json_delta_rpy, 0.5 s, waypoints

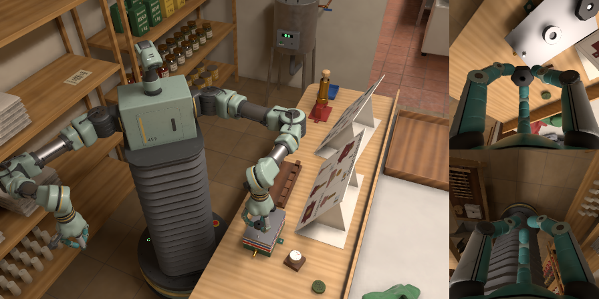R 432 -351 182, 0 0 -100, -89 -45 0, 14, tips 0 -15 147, 13 8 147, -13 8 146. L 523 262 173, 0 0 -100, -66 75 0, 31, tips 0 21 146, 22 -13 146, -21 -13 146. Base. Camera 1314 -12 1278, -73 16 -67, 25 97 -5

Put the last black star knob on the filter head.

{"right": {"position": {"x": 0.1, "y": -0.1, "z": -0.1}, "thumb": {"thumb_x": 0.0, "thumb_y": 0.4, "thumb_z": 0.0}, "index": {"index_x": 0.2, "index_y": 0.2, "index_z": 0.1}, "middle": {"middle_x": 0.3, "middle_y": 0.0, "middle_z": 0.0}}, "left": {"position": {"x": -0.9, "y": -1.1, "z": -19.5}, "rotation": {"roll": 0.0, "pitch": -0.1, "yaw": 0.0}, "grip": 0.12, "thumb": {"thumb_x": 1.0, "thumb_y": -13.0, "thumb_z": -5.4}, "index": {"index_x": -21.0, "index_y": 11.0, "index_z": -11.0}, "middle": {"middle_x": 20.8, "middle_y": 8.4, "middle_z": -10.0}}, "base": {"forward": -0.1, "left": 0.1, "turn_left": 0.0}}
